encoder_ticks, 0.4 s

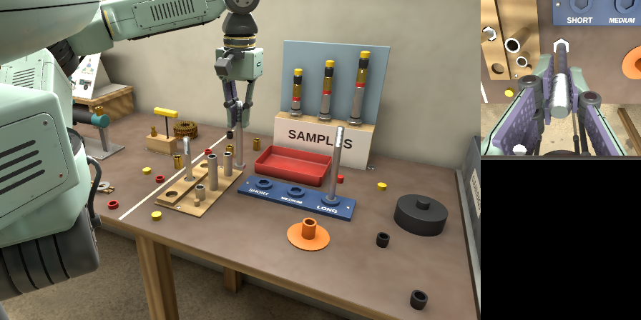R joints -53 113 75 99 64 101 127, 691 -17 971, -1 0 -100, 1 -100 0, 14. Torso joints 572. Base. Camera 66 -329 1236, 79 39 -47, 44 -90 -1
1449,3332,2898,3179,2779,3192,3497,14,572,0,0,2048

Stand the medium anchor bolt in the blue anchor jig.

1625,3328,2983,3072,2813,3155,3456,0,572,0,0,2048
